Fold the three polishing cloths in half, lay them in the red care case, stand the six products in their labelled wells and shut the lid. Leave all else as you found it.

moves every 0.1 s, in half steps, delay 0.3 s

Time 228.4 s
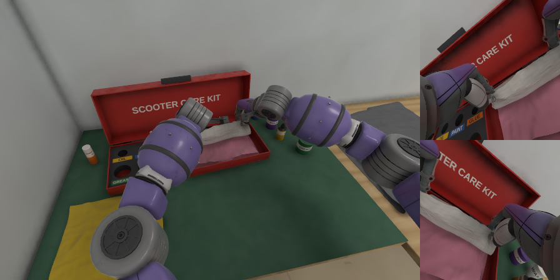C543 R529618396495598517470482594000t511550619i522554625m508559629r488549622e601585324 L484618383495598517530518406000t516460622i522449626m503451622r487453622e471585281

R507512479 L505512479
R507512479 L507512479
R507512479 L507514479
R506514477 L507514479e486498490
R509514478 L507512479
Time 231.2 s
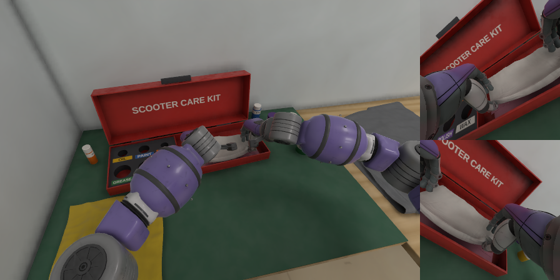C543 R534626381495598517470482594030t515524624i521569625m504569625r488569622e615590324 L489626368495599516530517406029t515475625i521431625m504431626r488430622e460589271

R504488489496500501500 L502488488498500498500
R506478487494500499500 L504478485494500499500
R506472487491500497500 L502472486492500499500
R505466491491500497500 L502466489491500497500
R503464491491500497500t500497500i500503500m500503500r500503500 L501464492491500497500t500502500i500498500m500497500r500498500
R503464491491500497500t500492500i500508500m500508500r500509500 L503464491493500497500t500508500i500492500m500492500r500492500
R502466489493500497500t500487500i500513500m500513500r500513500 L502466488493500497500t500513500i500487500m500487500r500487500
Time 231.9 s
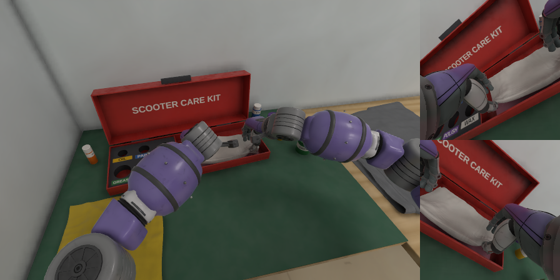C543 R535622379496599513470486594030t515524624i521569625m504569625r488569622e615588324 L490622365496599513530514405029t515475625i521431625m504431626r488430622e459587271

R502468486493500497500t500487500i500513500m500513500r500513500 L500466486493500497500t500514500i500487500m500487500r500487500
R499470480 L499470482494500499500e497478492
R498474478496500499500 L498474478496500499500i500496500e494476491
R498478478 L498478478e492482489
R497484484498500498500 L497484482498500498500e495492495
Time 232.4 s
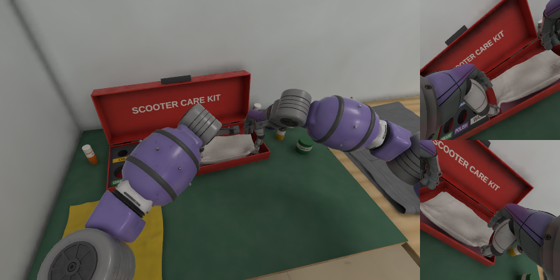C543 R535613376498600506470493595055t515512624i521582626m504582625r488583622e614582324 L490613362498600506530507405054t515488625i521418625m504418626r488418622e460582271

R498490488 L498488488
R499494494498500500500 L501494494498500500500
hold
hold
hold
